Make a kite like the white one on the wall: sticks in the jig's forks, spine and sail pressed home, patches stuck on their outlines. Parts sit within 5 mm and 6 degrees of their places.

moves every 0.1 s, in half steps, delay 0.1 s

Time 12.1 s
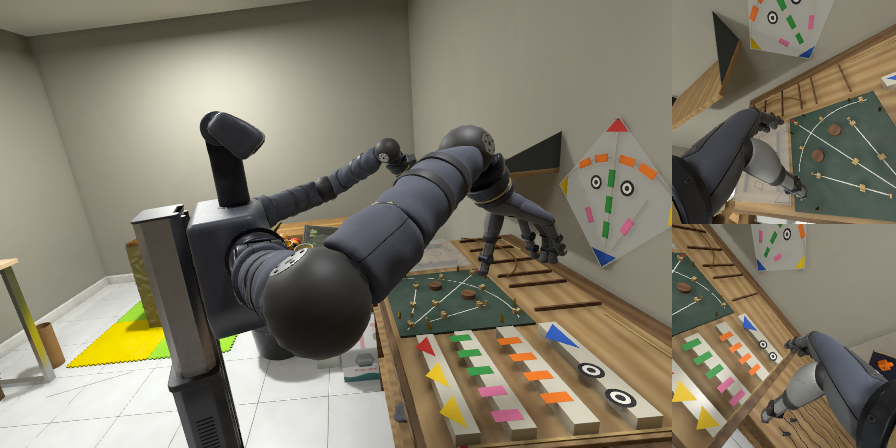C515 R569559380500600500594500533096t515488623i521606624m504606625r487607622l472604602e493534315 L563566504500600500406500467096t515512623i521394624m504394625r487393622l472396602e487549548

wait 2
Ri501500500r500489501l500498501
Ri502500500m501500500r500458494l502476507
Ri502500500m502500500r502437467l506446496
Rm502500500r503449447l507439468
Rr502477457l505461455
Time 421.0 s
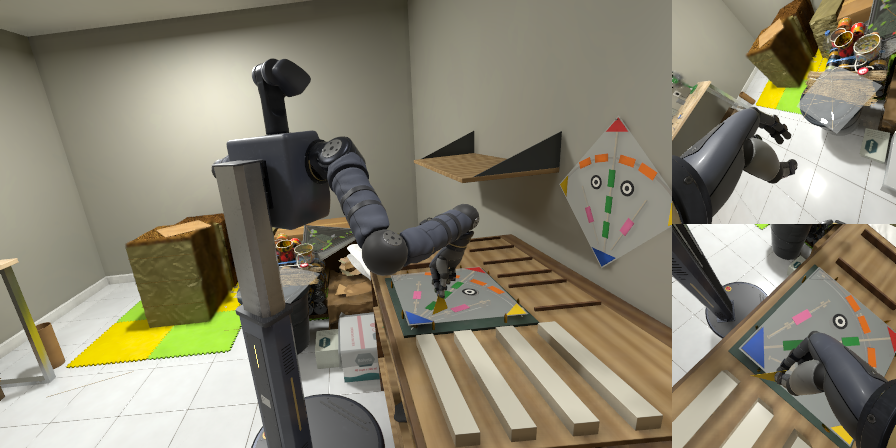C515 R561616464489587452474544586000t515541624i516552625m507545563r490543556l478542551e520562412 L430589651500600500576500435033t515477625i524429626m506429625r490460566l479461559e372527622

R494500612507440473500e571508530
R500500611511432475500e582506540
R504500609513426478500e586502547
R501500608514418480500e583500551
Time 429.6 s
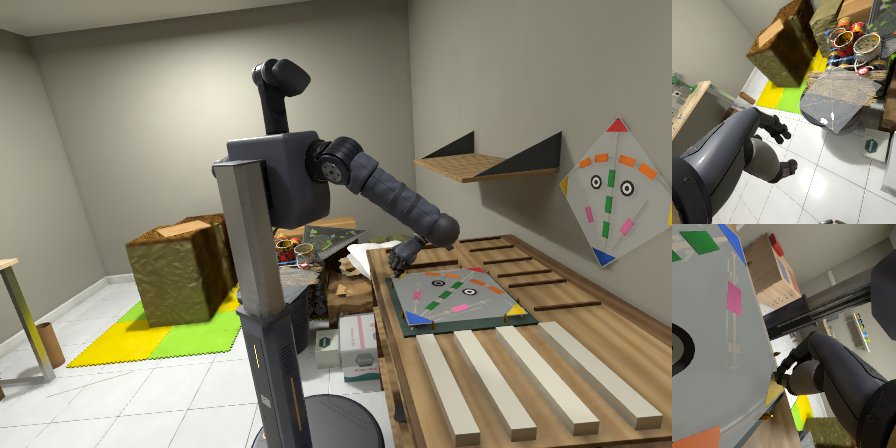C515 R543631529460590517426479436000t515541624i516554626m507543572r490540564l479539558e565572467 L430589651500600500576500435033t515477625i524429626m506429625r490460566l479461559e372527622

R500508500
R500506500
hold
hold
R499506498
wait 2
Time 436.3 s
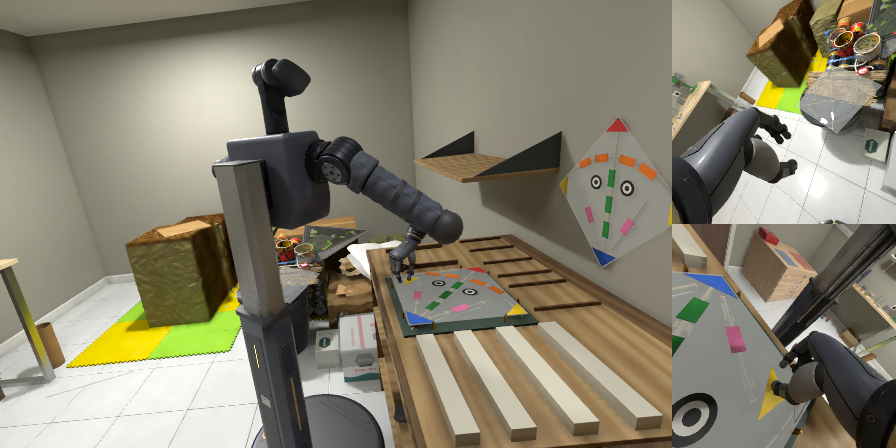C515 R547631520496599488412491454012t515527625i515565626m507544574r490540566l479539559e567569465 L430589651500600500576500435033t515477625i524429626m506429625r490460566l479461559e372527622

hold
R500500500500500500500
R500500500
hold
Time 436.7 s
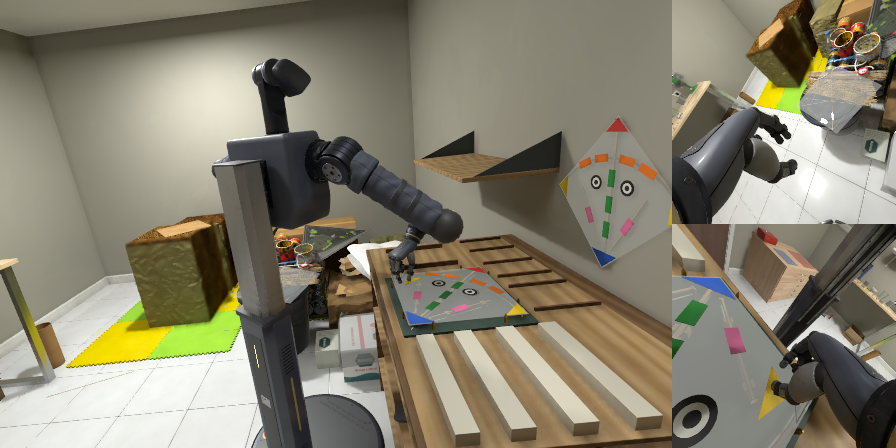C515 R547631520498599486411492455012t515527625i515565626m507544574r490540566l479539559e568569466 L431589651500600500576500435033t515477625i524429626m506429625r490460566l479461559e372527622

R500498500
R500494500
R500486500t500500499e510486501
R500482500e514482501
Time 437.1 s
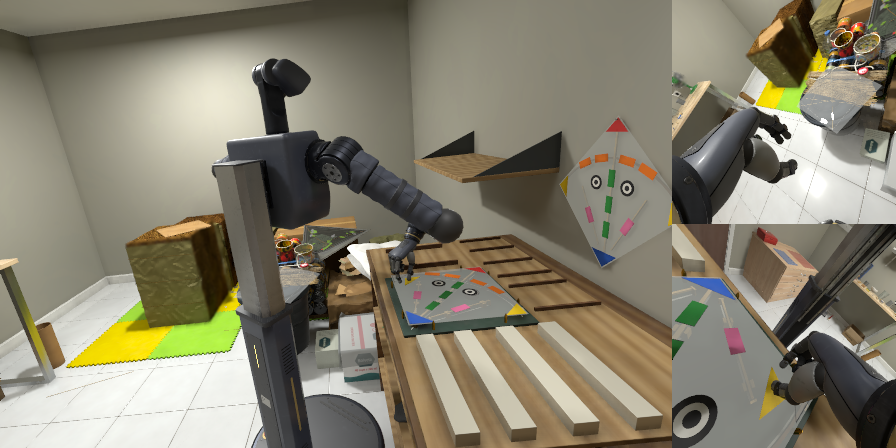C515 R547630520498599486411492455012t515527625i515565626m507544574r490540566l479539559e568569466 L430589651500600500576500435033t515477625i524429626m506429625r490460566l479461559e372527622

R502488499
hold
hold
R500500500t500500501
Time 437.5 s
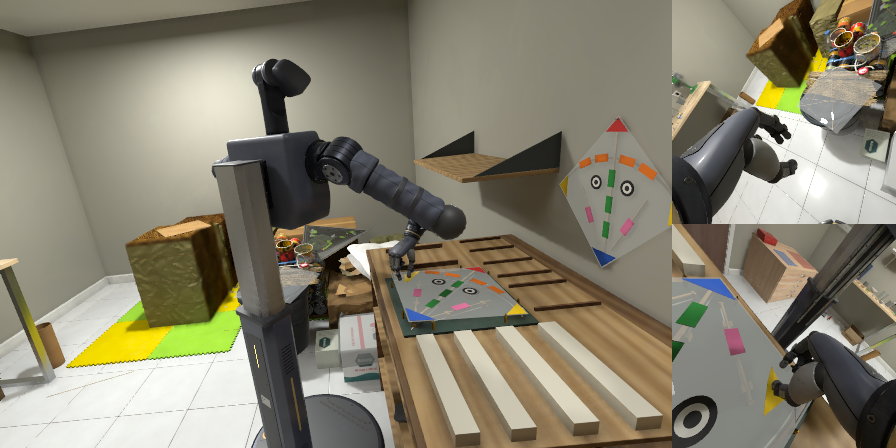C515 R547628520498599486411492455012t515528624i515565626m507544574r490540566l479539559e570566466 L430589651500600500576500435033t515477625i524429626m506429625r490460566l479461559e372527622

hold
hold
hold
hold
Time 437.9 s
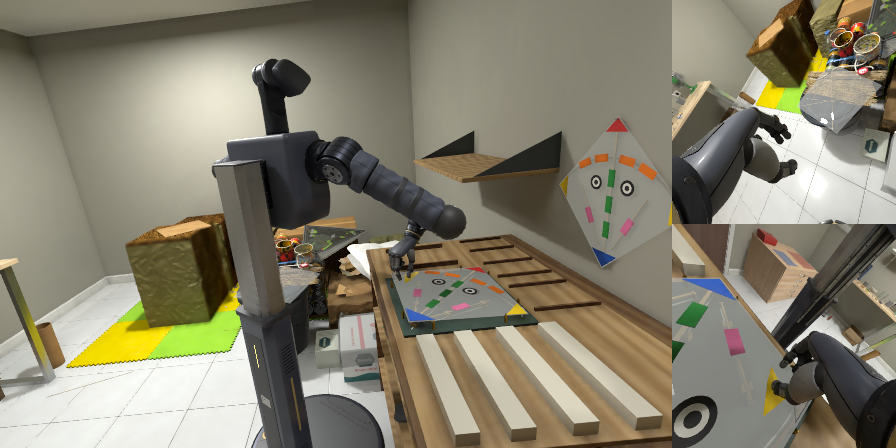C515 R547628520498599486411492455012t515528624i515565626m507544574r490540566l479539559e569566466 L430589651500600500576500435033t515477625i524429626m506429625r490460566l479461559e372527622

Rt500499500
hold
hold
hold
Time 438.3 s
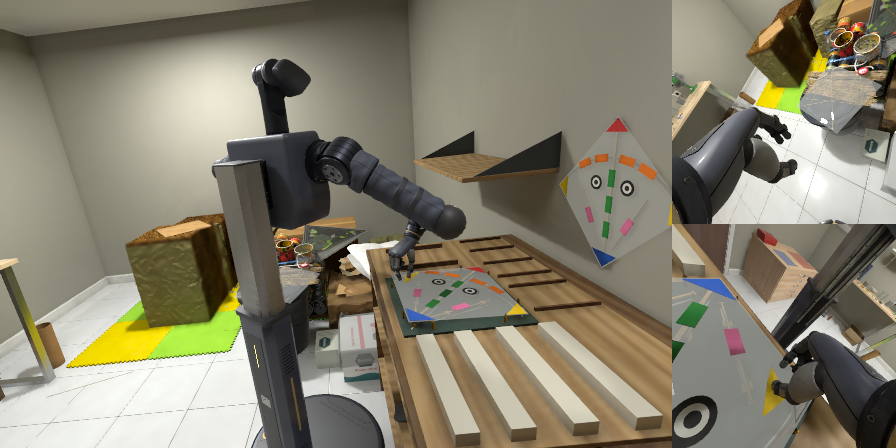C515 R547628520498599486411492455012t515528624i515565626m507544574r490540566l479539559e569566466 L430589651500600500576500435033t515477625i524429626m506429625r490460566l479461559e372527622

hold
R500502500
R500504500
R500506500
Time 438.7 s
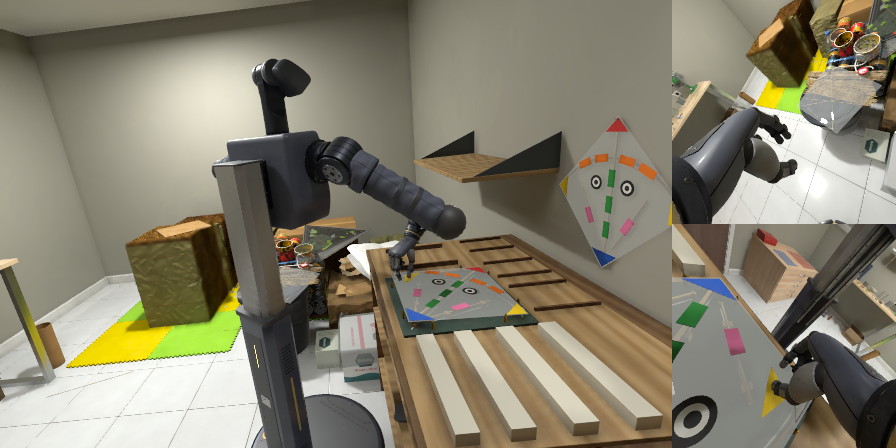C515 R547628520498599486411492455012t515528624i515565626m507544574r490540566l479539559e569566466 L430589651500600500576500435033t515477625i524429626m506429625r490460566l479461559e372527622

R500506500
R500506500
R500506500
R499506498
